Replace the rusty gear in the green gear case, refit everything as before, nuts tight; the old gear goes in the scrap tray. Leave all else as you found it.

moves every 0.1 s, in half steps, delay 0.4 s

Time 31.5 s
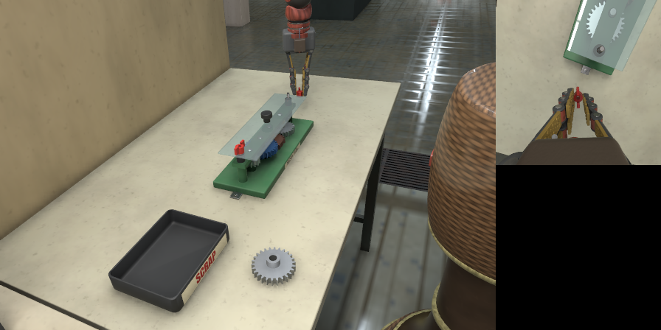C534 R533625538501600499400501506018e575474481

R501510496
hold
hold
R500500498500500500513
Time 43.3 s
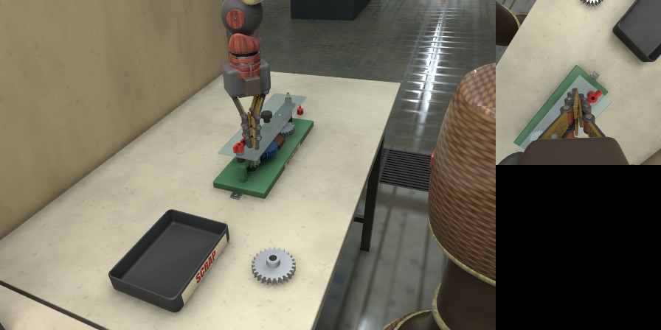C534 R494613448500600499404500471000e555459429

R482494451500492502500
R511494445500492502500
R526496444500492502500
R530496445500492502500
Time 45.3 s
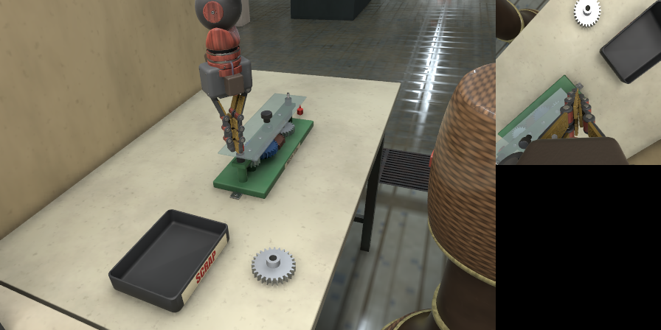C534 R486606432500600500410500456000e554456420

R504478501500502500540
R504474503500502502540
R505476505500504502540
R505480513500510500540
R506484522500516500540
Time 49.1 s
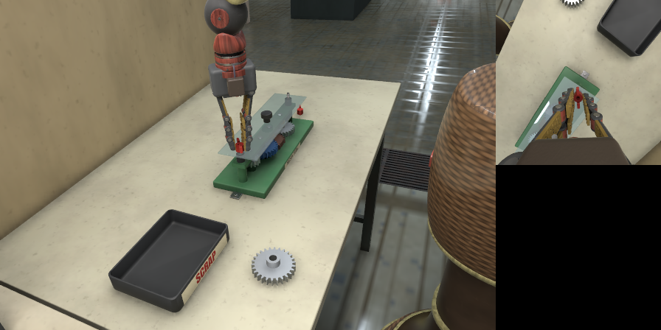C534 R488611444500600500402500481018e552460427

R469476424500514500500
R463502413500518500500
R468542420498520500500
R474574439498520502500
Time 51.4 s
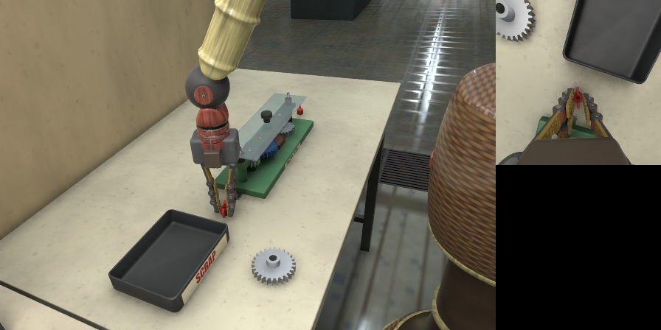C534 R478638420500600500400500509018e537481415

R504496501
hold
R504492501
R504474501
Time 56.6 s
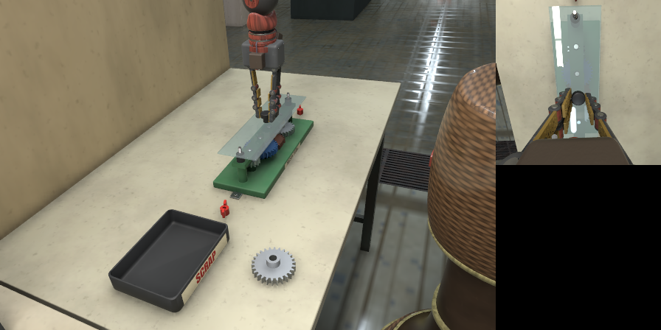C534 R505611480500600500409500542028e561458447

R509432498
R529438488
R556454475
R584472460
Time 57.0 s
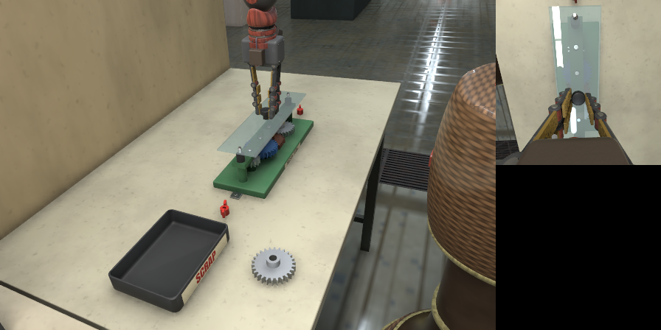C534 R505608480500600500410500543028e563456446

R600488453
R602512450
R595536455
R577568465
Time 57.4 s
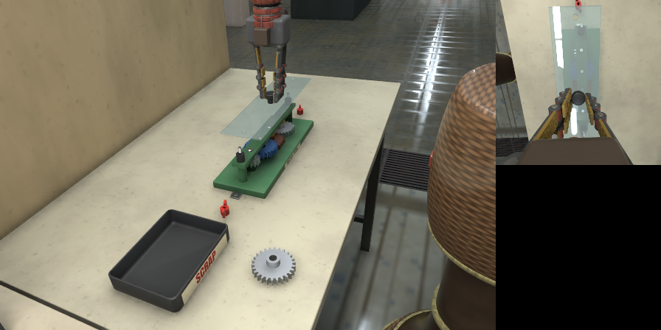C534 R510596478499600500410499543028e570447442

R556590475
R536606483
R522608490
R513600495
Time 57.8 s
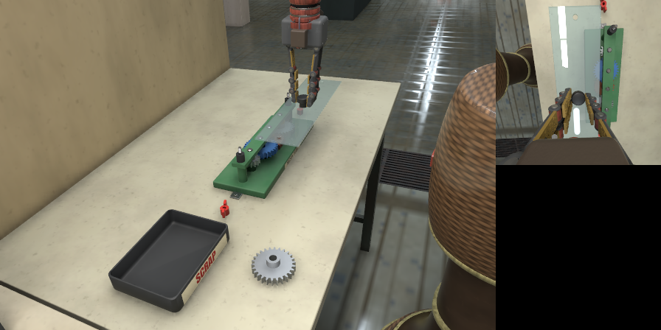C534 R530598468499600500410499543028e580442437

R509586496
R505560497
R504538499
R502518502
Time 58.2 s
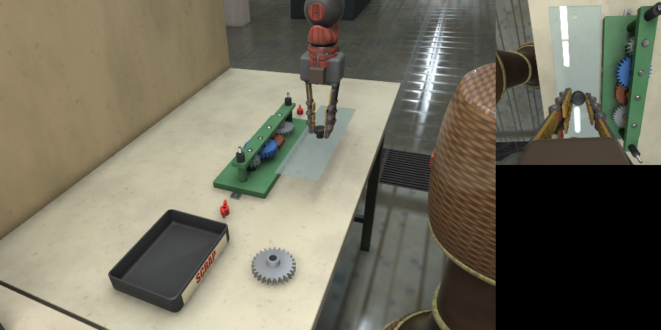C534 R538620464500600500410500543028e571453443

R502508502
hold
hold
R502500500500500500522
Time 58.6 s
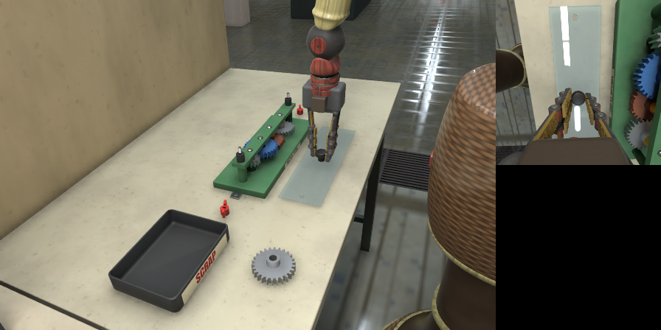C534 R539634463500600500410500543028e564464448

hold
hold
hold
hold
hold
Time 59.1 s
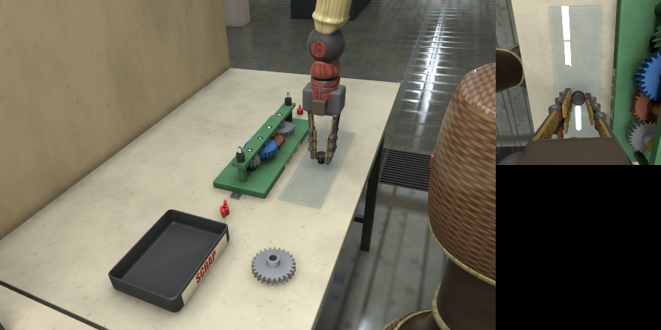C534 R539635463500600500410500543028e563465448

hold
hold
R504496499
hold
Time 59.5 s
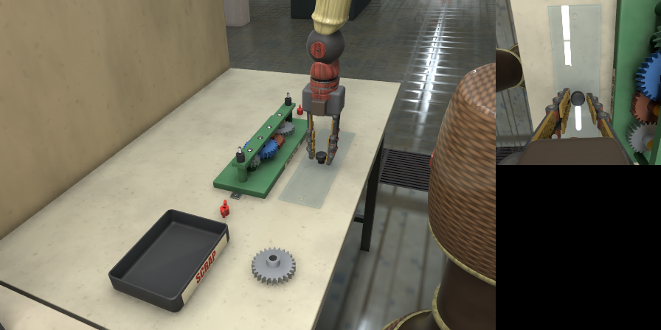C534 R539636464500600500410500543039e563466448

R502486500
R502466500
R502438500
R500408500
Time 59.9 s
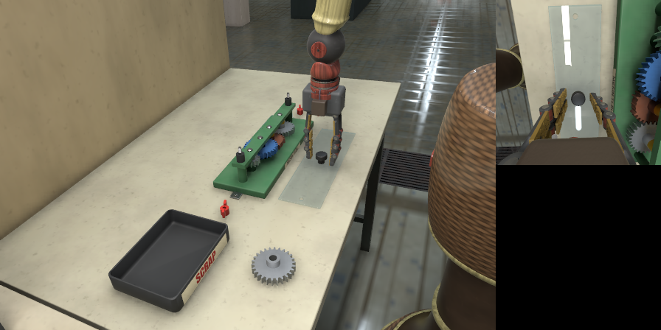C534 R539636463500600500410500543050e563465448

R491392496
R473388490
R451402482
R428420473
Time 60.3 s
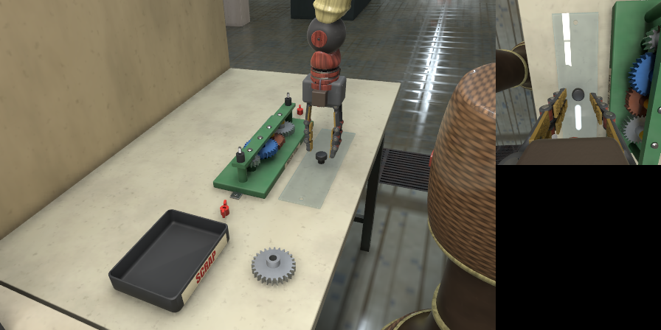C534 R539628463500600500410500543050e566460446

R409444467
R398464462
R394482459
R394492458
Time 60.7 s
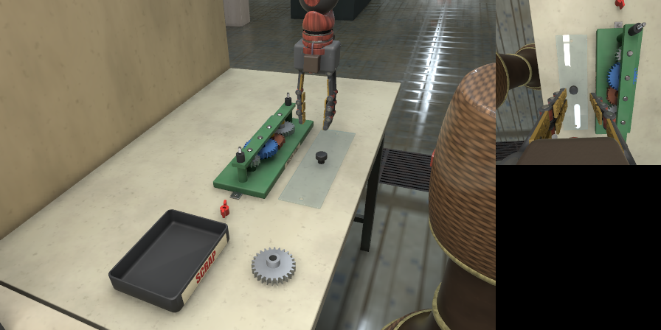C534 R532607461499600501410499543050e575446437

R396500460
R398506460
R413516466
R438528475
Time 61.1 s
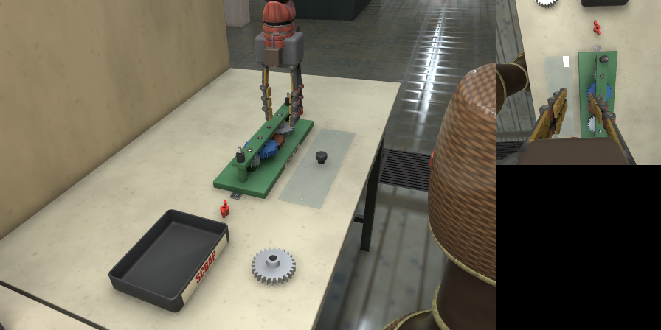C534 R511601453500600501410500543050e569446431

R468542487
R491558496
R502558500
R504546501
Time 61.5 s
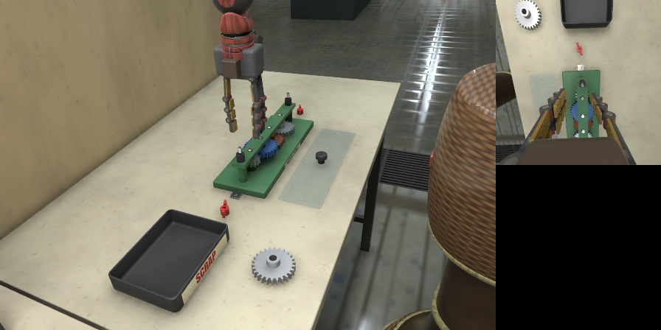C534 R491603445501600500410501543050e558453427

R502526500
R504514499
R504506501
R504500501
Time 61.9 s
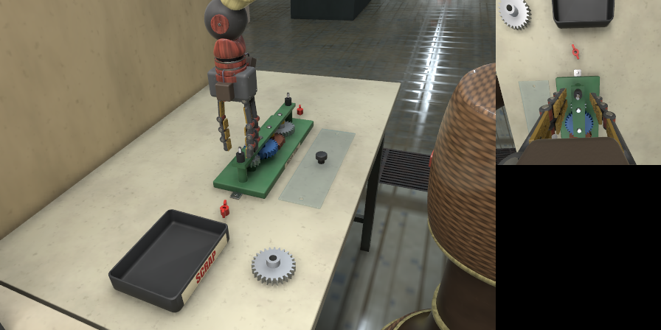C534 R488615444500600500410500543050e551461427

hold
hold
R504496501500502500460
R506496501
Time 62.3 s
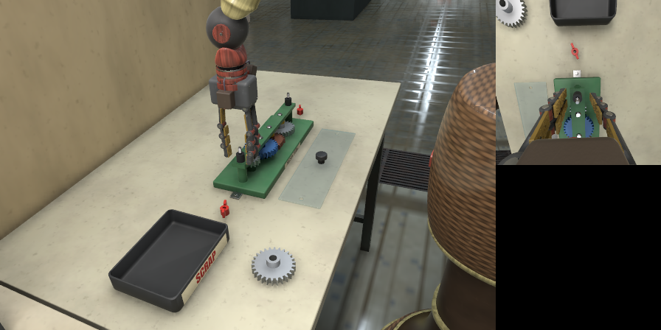C534 R488618444500600500410500543050e549464428

hold
Re484504507
hold
hold
hold
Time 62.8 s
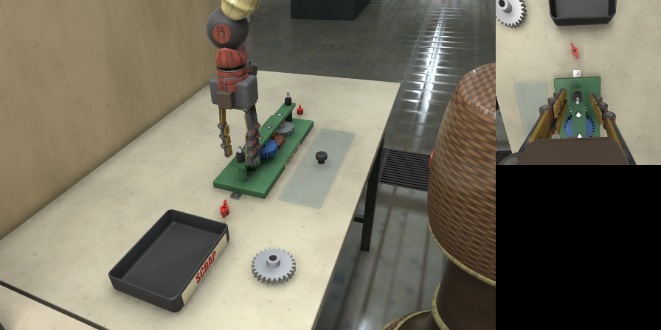C534 R488618444500600500410500543050e549464428

hold
hold
hold
hold
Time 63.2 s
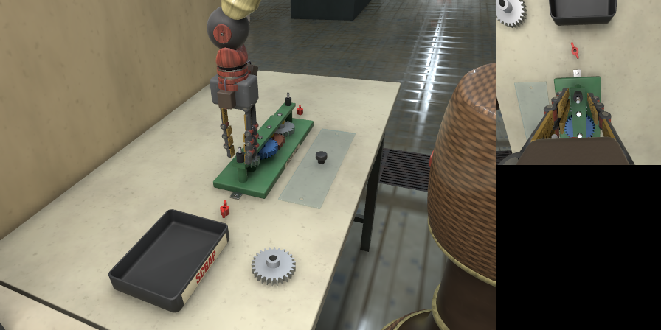C534 R488618445500600500410500543035e548463428

hold
hold
R502478500
R504458501
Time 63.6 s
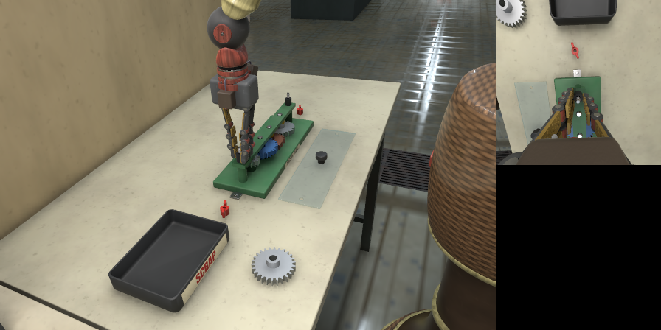C534 R488618445500600500410500543019e548463428

R502438500
R505434497
R508442479
R517454457
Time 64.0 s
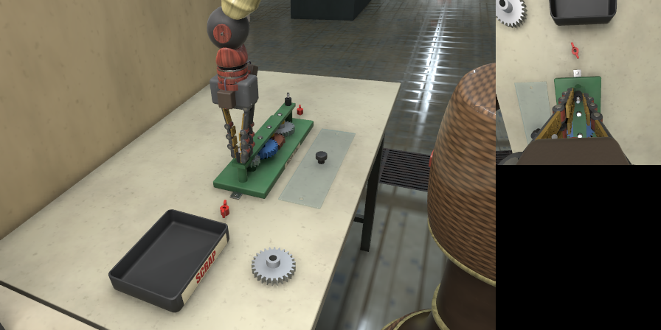C534 R488618445500600500410500543018e549463428

R525470428
R531482408
R535506399498500500500
R535528403
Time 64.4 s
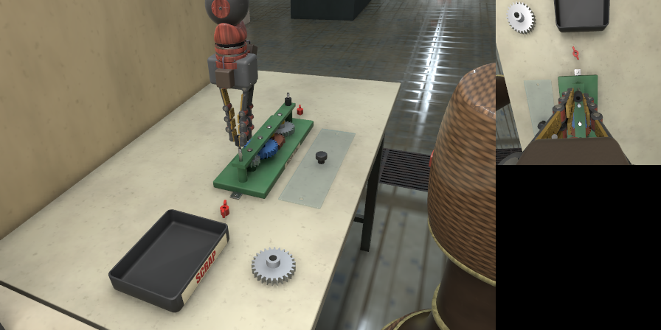C534 R489605443500600500410500543018e555455426

R529558422
R520580443
R516600464
R508604479
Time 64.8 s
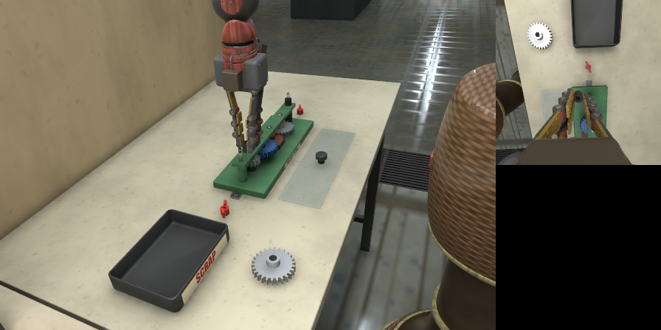C534 R494602426500600501410499543018e559450416

R508594491
R505576497
R504552501
R504532501
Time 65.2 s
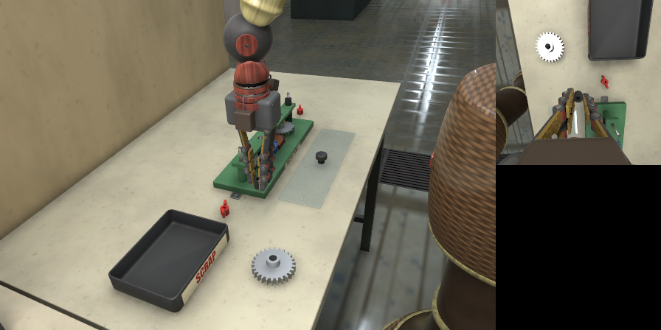C534 R498618413500600500410500543018e552458410

R502516500
R504508501
R502502500
hold
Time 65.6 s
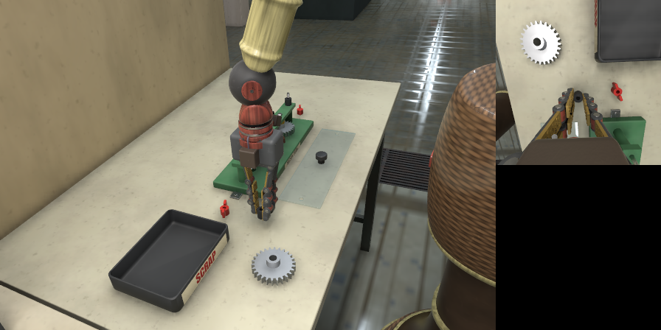C534 R499634412501600500410501543018e544470410

hold
R504498501500500500532
hold
hold
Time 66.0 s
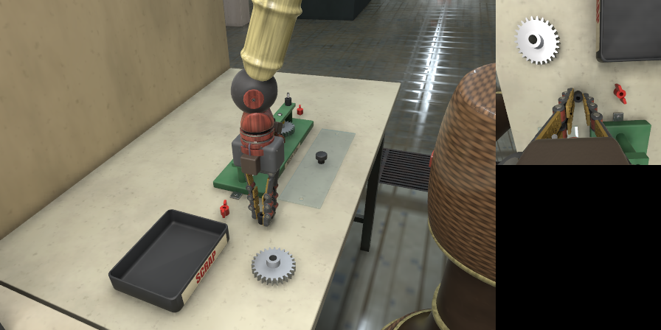C534 R499637412500600500410500543018e542472410

hold
hold
R502496500
hold
hold
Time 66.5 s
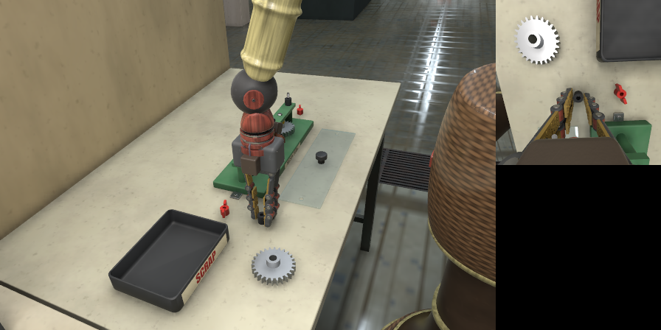C534 R499637412500600500410500543027e542472410

R502486500
R502466500
R503436505
R505410513
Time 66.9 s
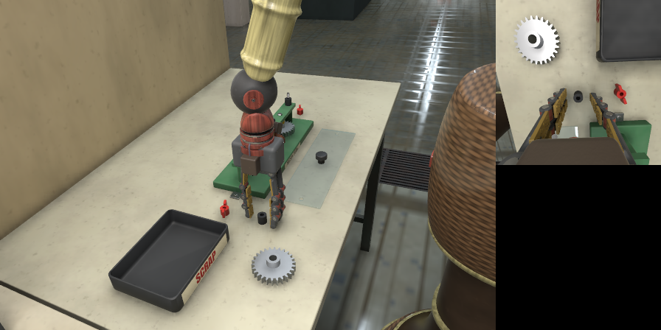C534 R499637412500600500410500543051e542472410

R508398530
R515402554
R521420578
R523440597
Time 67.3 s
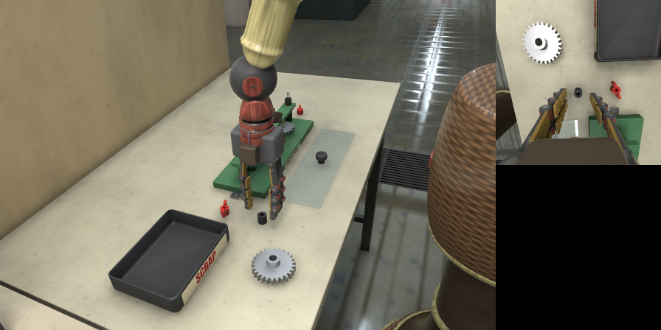C534 R499629412500600500410500543050e545468410

R525462607
R527480614
R529492616
R529496616
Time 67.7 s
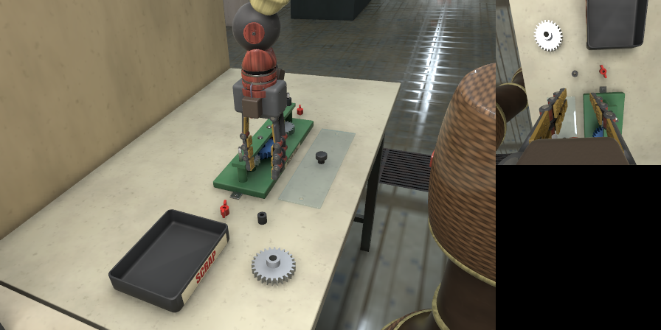C534 R501613421499600500410500543050e556454415

R529498616
R531498617
R529498616
R529498616
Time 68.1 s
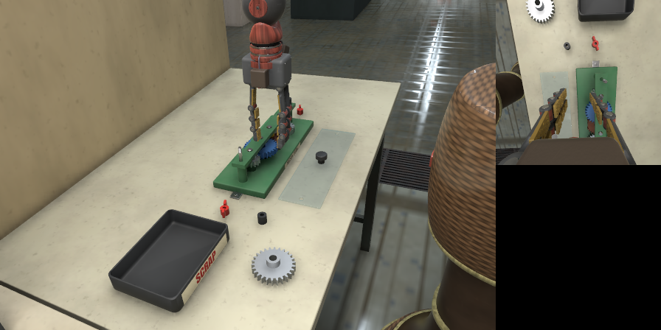C534 R506608446500600499410500543050e562451427

R529498616
R529498616
R529500616
R531502615
